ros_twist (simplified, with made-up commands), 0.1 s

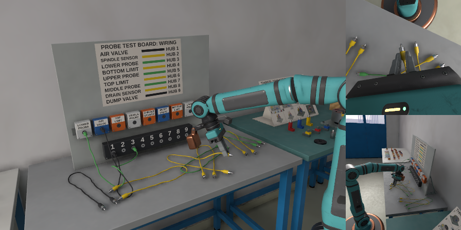R 487 21 77, -44 -11 -89, -24 97 0, 13. Base. Camera 12 948 582, 61 -74 -30, -78 -62 -5

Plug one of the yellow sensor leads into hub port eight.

twist: {linear: {x: 0.096, y: -0.011, z: 0.211}, angular: {x: -0.03, y: -0.01, z: 1.20}}
gripper: {position: 0.000}
cmd_vel: {linear: {x: 0.000, y: 0.000}, angular: {z: 0.00}}
